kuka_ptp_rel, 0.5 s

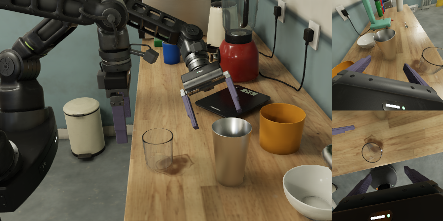R joints -84 13 -79 107 -8 73 7, 434 -199 158, 0 0 -100, 0 -100 0, 110. L joints -19 49 -12 69 51 53 58, 666 -109 117, 19 -80 -57, -92 6 -38, 110. Torso joints 542. Camera 535 -975 590, 0 89 -46, 100 -3 -5

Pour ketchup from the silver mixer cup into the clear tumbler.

R: PTP_REL {A1 -0.15, A2 -0.09, A3 -0.09, A4 0.05, A5 -0.09, A6 0.00, A7 0.09}
L: PTP_REL {A1 5.96, A2 9.95, A3 5.44, A4 -8.72, A5 9.42, A6 6.80, A7 11.14}
